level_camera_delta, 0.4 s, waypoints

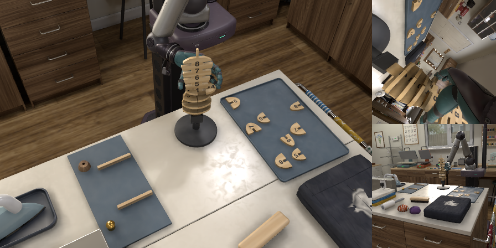R 57 856 907, 14 1 -99, 99 4 14, 96, tips 15 -15 122, 21 105 124, 4 106 125, -12 107 121, -28 105 102. Base. Camera 1950, 1 75 66, 100 -1 0

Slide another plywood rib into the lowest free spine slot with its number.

R502500497500500501484t500522505i499488503m499493501r500498500l500498501 B500500500
